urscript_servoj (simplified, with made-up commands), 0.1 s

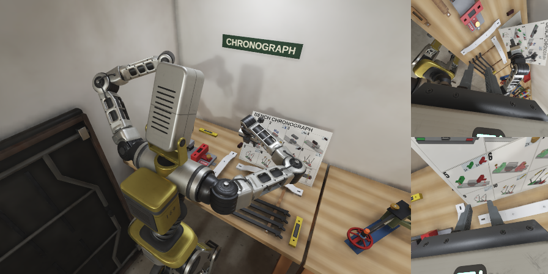R joints 84 34 -78 98 -116 87 67, 544 -123 160, 44 2 -90, -7 -100 -6, 35. L joints -21 135 67 104 147 -85 98, 322 124 431, 13 -35 -93, 63 -70 35, 26. Torso joints 387. Base. Camera -330 -404 886, 66 44 -61, 55 -84 -1
right: servoj([1.4695, 0.5909, -1.3533, 1.7129, -2.0322, 1.5129, 1.1706])
right: rq_move(174)
left: servoj([-0.3736, 2.3597, 1.1724, 1.8164, 2.5613, -1.4890, 1.7179])
left: rq_move(194)
set_torso([0.387])
set_base([0.000, 0.000, 0.0000])

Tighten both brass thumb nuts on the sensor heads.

right: servoj([1.4768, 0.5901, -1.3484, 1.7122, -2.0255, 1.5204, 1.1685])
left: servoj([-0.3710, 2.3654, 1.1758, 1.8017, 2.5666, -1.4995, 1.7159])
set_torso([0.362])
set_base([0.000, 0.000, 0.0002])
